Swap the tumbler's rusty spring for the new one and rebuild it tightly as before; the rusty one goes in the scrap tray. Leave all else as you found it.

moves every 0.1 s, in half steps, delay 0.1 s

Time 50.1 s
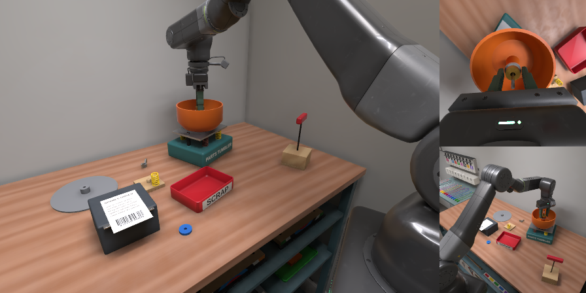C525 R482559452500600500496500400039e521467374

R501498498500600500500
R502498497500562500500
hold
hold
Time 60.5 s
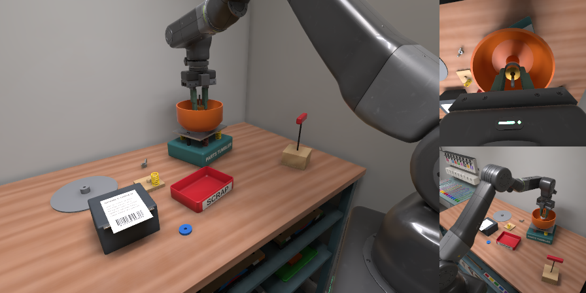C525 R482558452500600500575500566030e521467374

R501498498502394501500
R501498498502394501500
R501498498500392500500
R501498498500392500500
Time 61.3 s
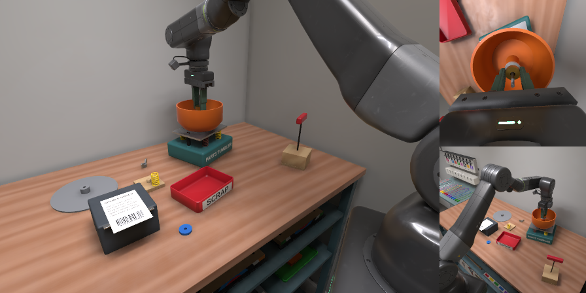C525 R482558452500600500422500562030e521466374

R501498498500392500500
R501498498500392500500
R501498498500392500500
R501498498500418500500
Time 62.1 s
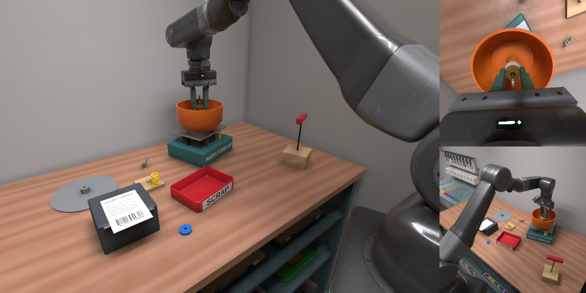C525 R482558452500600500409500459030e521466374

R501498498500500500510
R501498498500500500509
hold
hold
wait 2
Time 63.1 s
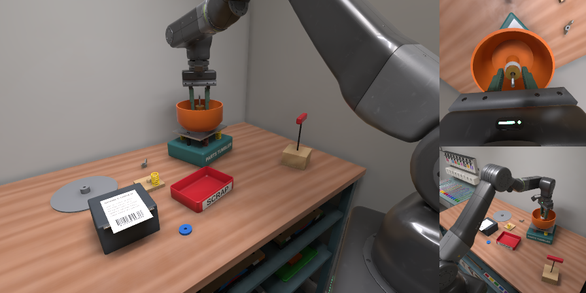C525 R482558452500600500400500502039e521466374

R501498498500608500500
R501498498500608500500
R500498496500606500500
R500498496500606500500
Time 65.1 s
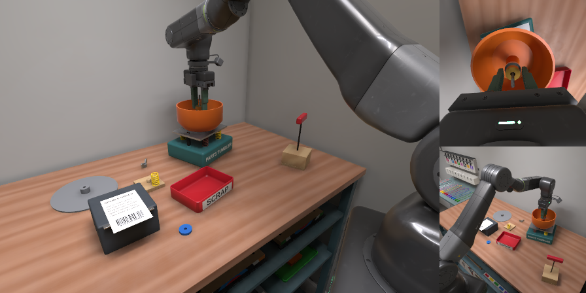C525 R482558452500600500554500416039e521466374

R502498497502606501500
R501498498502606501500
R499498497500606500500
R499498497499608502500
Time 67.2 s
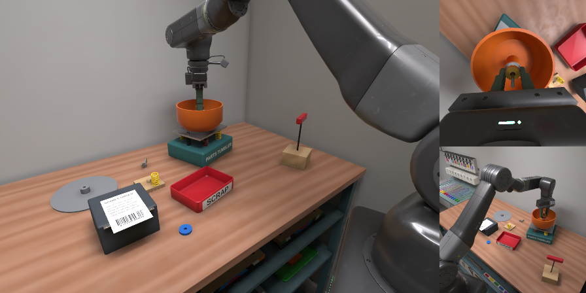C525 R482558452500600500533500405031e521466374

R501498498500392500500
R501498498502392501500
R501498498502394501500
R501498498502394501500
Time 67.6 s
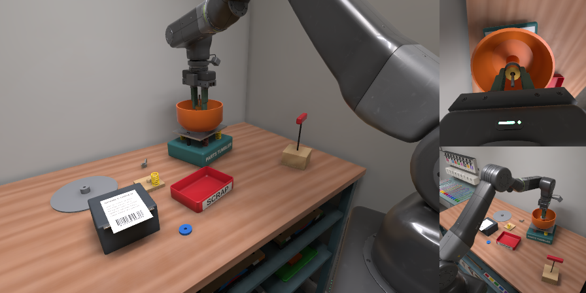C525 R482558452500600500587500451031e521466374

R501498498502392501500
R501498498502392501500
R501498498502392501500
R501498498502392501500
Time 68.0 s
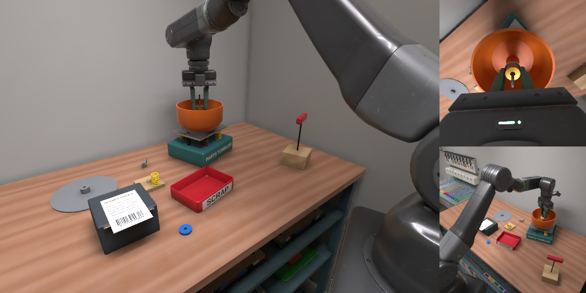C525 R482558452500600500592500540031e521466374

R501498498502394501500
R501498498500394500500
R501498498500392500500
R501498498502392501500
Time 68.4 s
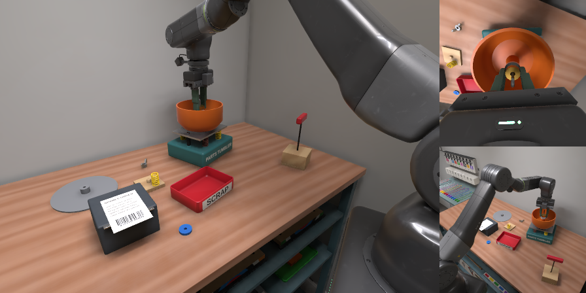C525 R482558452500600500543500590031e521466374

R501498498500394500500
R501498498500392500500
R501498498502392501500
R501498498500394500500
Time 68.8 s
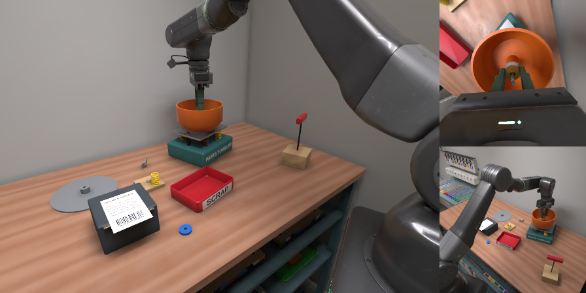C525 R482558452500600500453500588031e521466374

R501498498500394500500
R501498498502392501500
R502498497500392500500
R502498497500392500500
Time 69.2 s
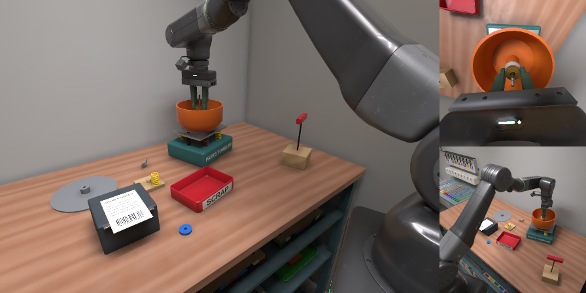C525 R482558452500600500403500526031e521466374

R502498497500392500500
R502498497500418500500
R502498497500462500500
R501498498500490500500
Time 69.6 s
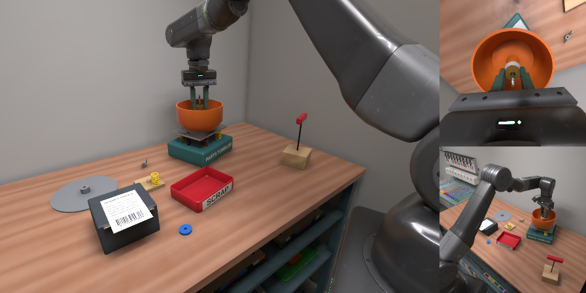C525 R482558452500600500408500460031e521466374

hold
hold
R502498497500500500510
R502498497500500500509
hold
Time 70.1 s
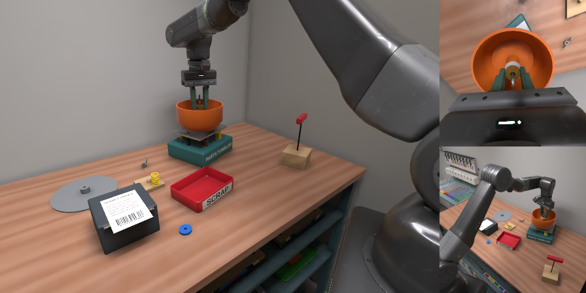C525 R482558452500600500409500459031e521466374

hold
R499498497502524501500
R499498497502568501500
R499498497500598500500
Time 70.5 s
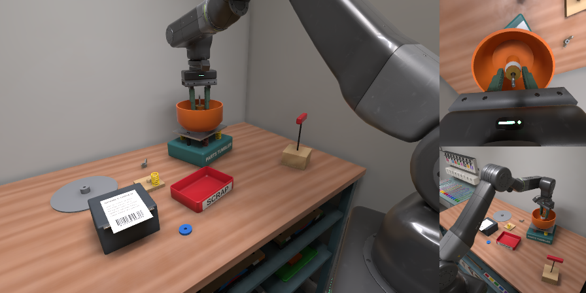C525 R482558452500600500404500473040e521466373

R501498498500606500500
R501498498500606500500
R499496497500606500500
R499498497500606500500
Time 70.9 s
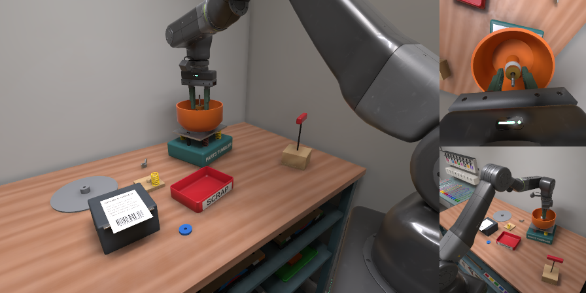C525 R482558452500600500414500550040e521466374

R502498497500606500500
R502498497500606500500
R501498498500606500500
R499498497500606500500
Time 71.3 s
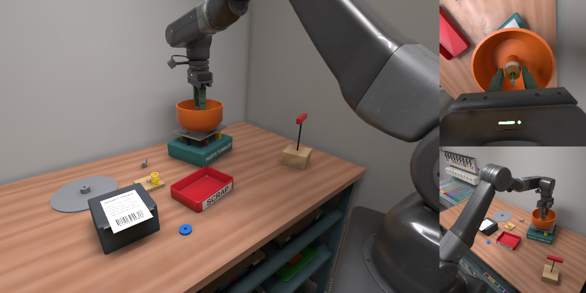C525 R482557452500600500477500597040e521466374

R499498497500606500500
R502498497502606501500
R502498497502606501500
R501498498499606502500
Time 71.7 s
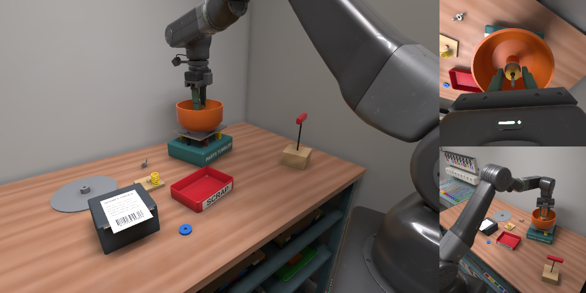C525 R482558452500600500547499588040e521466374

R499498497499606502500
R501498498500606500500
R502496497500606500500
R502498497500580500500
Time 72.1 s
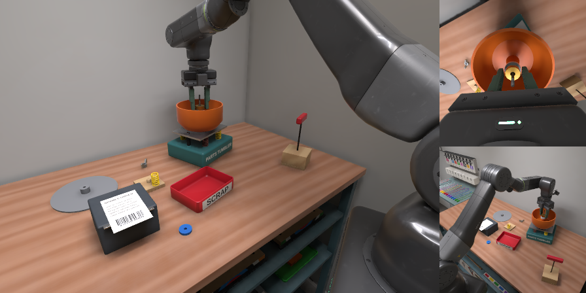C525 R482558452500600500596500527040e521466374

R499498497500538500500
hold
hold
R502498497500498500460
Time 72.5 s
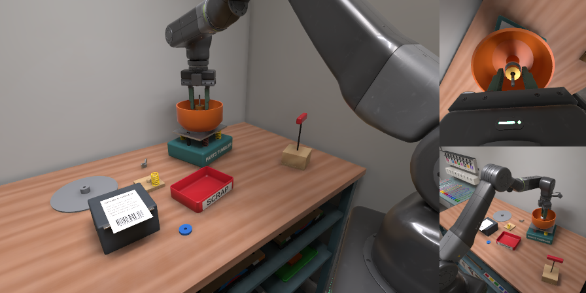C525 R482558452500600500599500490040e521466374

hold
R501498498502500501500
hold
hold
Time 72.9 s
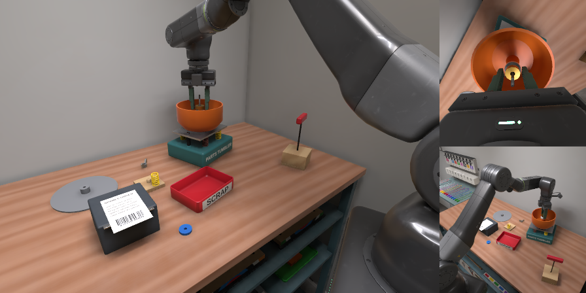C525 R482558452500600500600500490034e521466374

hold
R501498498500476500500
R501498498500432500500
R501498498500404500500
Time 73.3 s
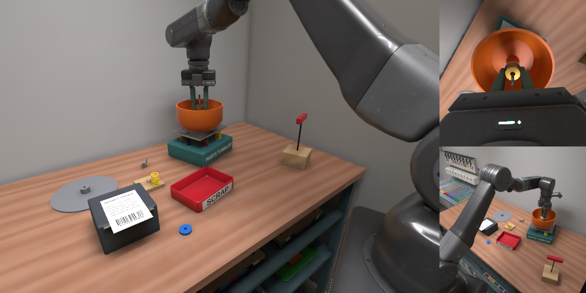C525 R482558452500600500600500505030e521466374

R501498498500396500500
R501498498500394500500
R501498498501394498500
R501498498501394498500
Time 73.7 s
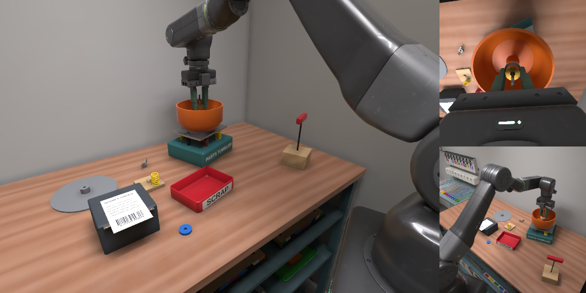C525 R482558452500600500573500568030e521466374

R501498498501392498500
R501498498501392498500
R501498498501394498500
R501498498503394499500
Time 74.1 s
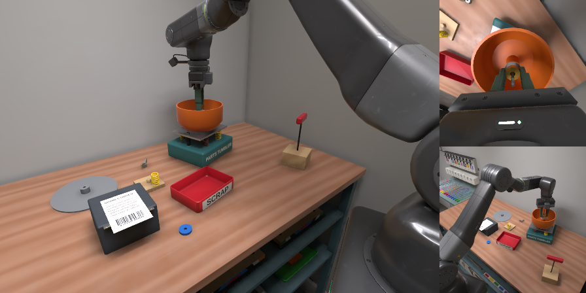C525 R482557452500600500490500600030e521466374

R501498498503394499500
R501498498503394499500
R502498497500394500500
R500498496500394500500
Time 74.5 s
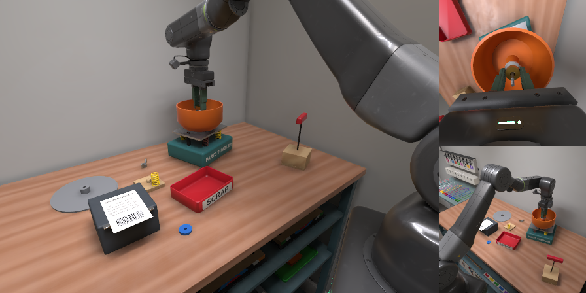C525 R482557452500600500421500561030e521466374

R499498497500394500500
R501496498500418500500
R501494498500460500500
R502492497
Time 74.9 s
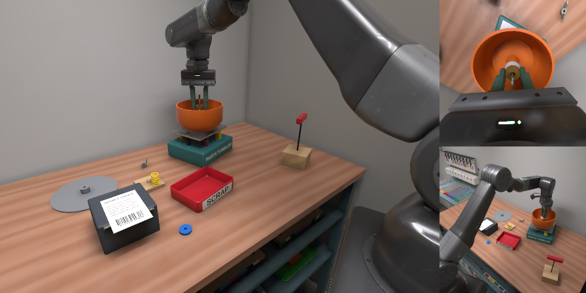C525 R482557452500600500400500502030e521466374

hold
hold
hold
R499470497
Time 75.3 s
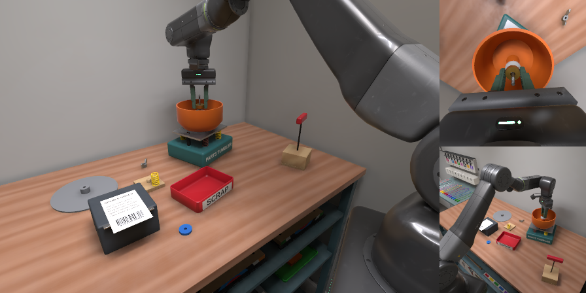C525 R482557452500600500400500497030e521466374

R499442497
R502424497502502501500
R504420493502506501500
R512432468500526500500
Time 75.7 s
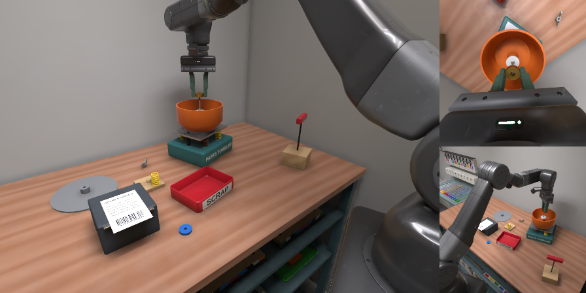C525 R482544452500600501400500499030e523463371

R522452441500548500500
R531474417500562500500
R537492403498568499500
R539506400498570499500
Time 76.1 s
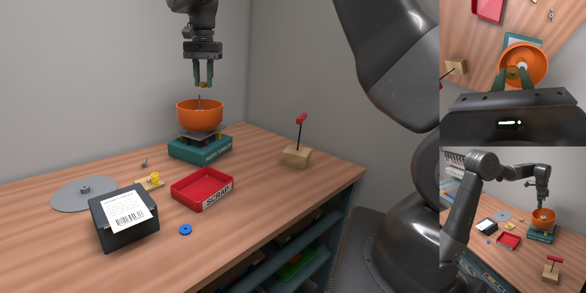C525 R488536438500600501407499536030e529450361

R539512400500572500500
R539516400500572500500
R538522402500570500500
R538528404497570501500
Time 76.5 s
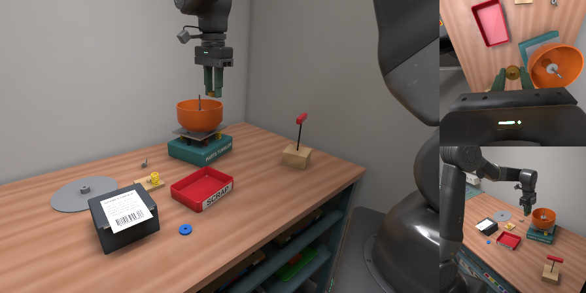C525 R497540413500600501445499583030e538436343

R537534406497572501500
R535540410500572500500
R534544411500570500500
R535550414498570499500
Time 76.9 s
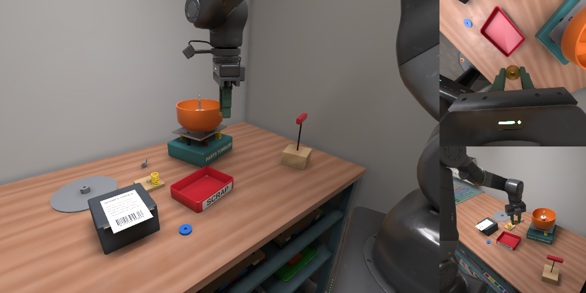C525 R505549393500600501496499600030e543431333

R533558418498572499500
R530566423499572502500
R529570429499572502500
R525576436500572500500
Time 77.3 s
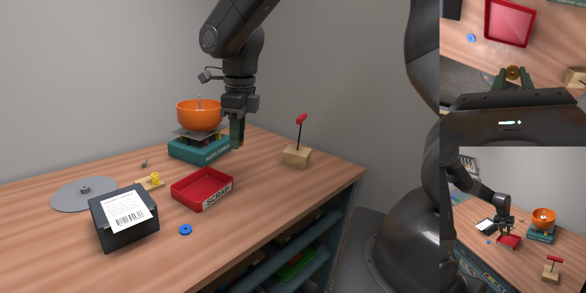C525 R511562378500600500543500590030e543430330

R521584443500570500500
R519590451500570500500
R517594462499572502500
R512596475499570502500
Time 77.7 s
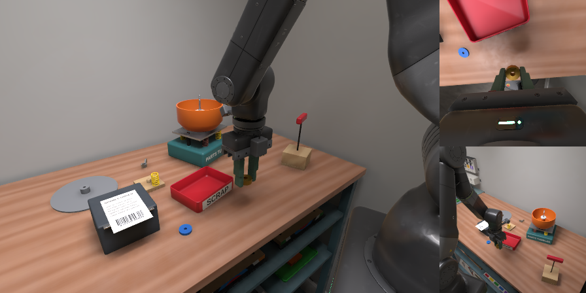C525 R516581366500600501584500555030e532435334

R507592483500564500500
R502570492500540500500
R502546497500516500500
R503522499
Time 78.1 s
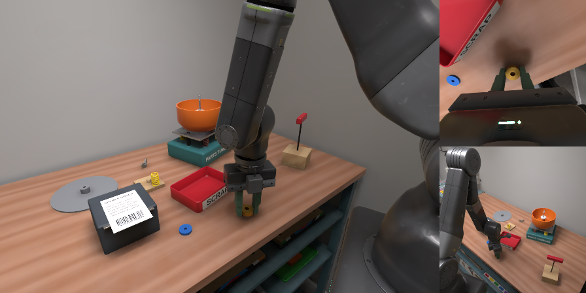C525 R517599363500600500598500519030e515449345

hold
R503504499
R501502498
hold
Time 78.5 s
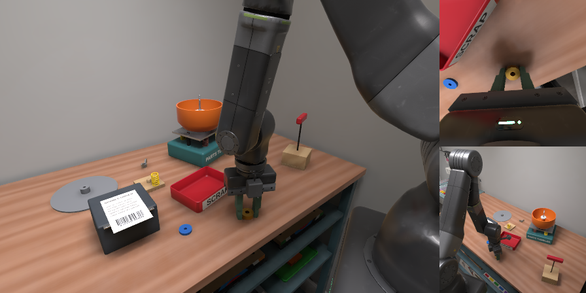C525 R517601363500600500598500518030e513451346

hold
hold
R501498498500500500518
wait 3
R502500501
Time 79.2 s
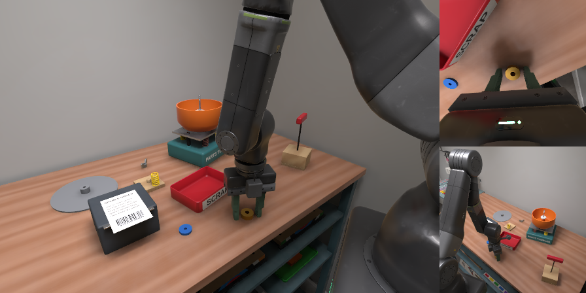C525 R517601363500600500598500519048e513451346

hold
hold
R501498498
hold
hold
R503500499
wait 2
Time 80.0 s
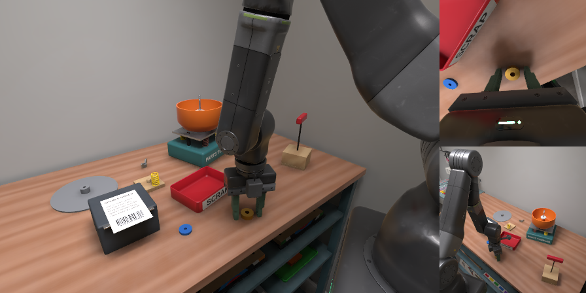C525 R517601363500600500598500519048e513451346

R500468500500500500506
R500436504
R494420522
R484416544
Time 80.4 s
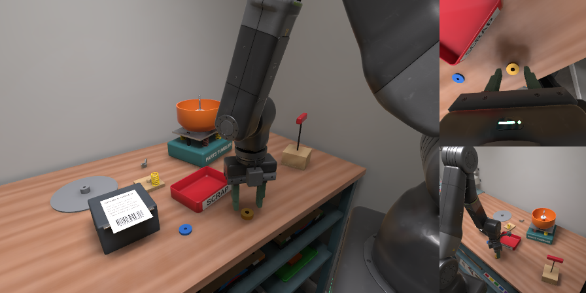C525 R517592364500600500598500519048e519445343

R476418558
R474424566
R473430572
R472434574
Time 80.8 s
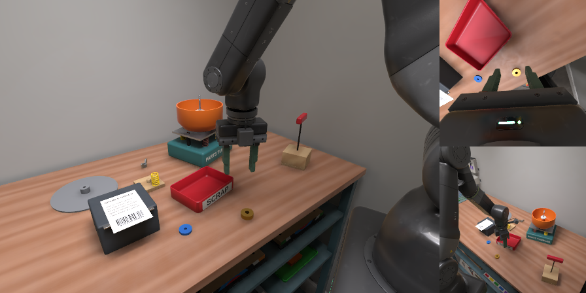C525 R510572380500600500598500519054e535435338

R471438575
R469440579
R469444582
R470448582
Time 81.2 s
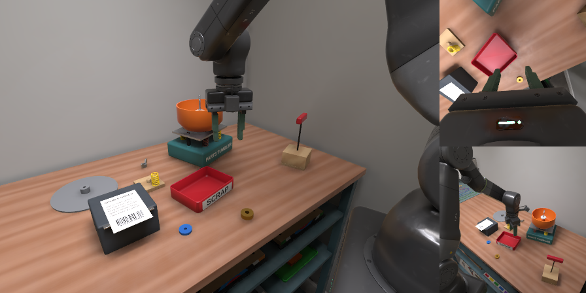C525 R504560396500600500598500519054e537435340

R467452582
R466452584
R467456587
R468460588
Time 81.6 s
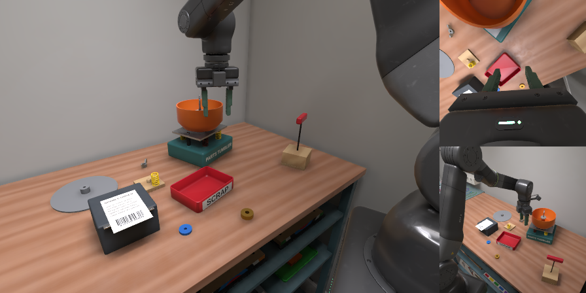C525 R496549417501600500598500519054e534440349

R466464589
R465466590
R465474590
R465484590
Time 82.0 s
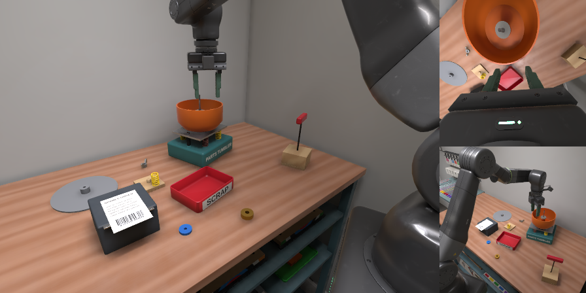C525 R488542438501600500598499519054e528450361

R468492581
R474498566
R486500536
hold
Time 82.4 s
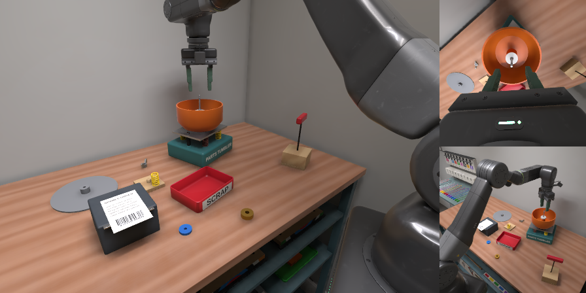C525 R482541452501600499598499519054e523462371

hold
hold
hold
hold
R499518497
